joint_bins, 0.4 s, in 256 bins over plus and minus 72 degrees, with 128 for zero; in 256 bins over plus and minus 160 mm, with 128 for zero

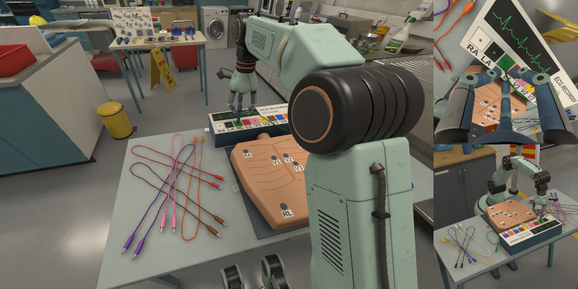R joints 1 21 58 1 88 74, 558 -7 139, -1 1 -100, 26 -97 -1, 17, tips 0 -17 146, 14 8 146, -14 8 146. Torso joints 86. Base. Head -13 46. Camera 80 192 484, 68 -16 -72, -22 -97 0

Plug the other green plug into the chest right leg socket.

141 131 112 140 143 136 36 128 128 128 128 128 128 128 128 128 128 128 128 128 128 128
